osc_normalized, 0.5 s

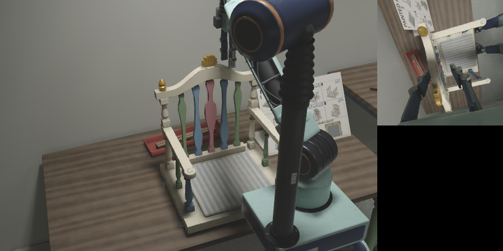R 606 -8 461, 0 1 -100, -100 1 0, 60. Base. Camera -757 575 1169, 79 -24 -56, -32 -95 -5

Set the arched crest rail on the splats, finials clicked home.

[-0.658, -0.034, 0.049, 0.000, 0.000, 0.000, -0.37, 0.000, 0.000, 0.000]
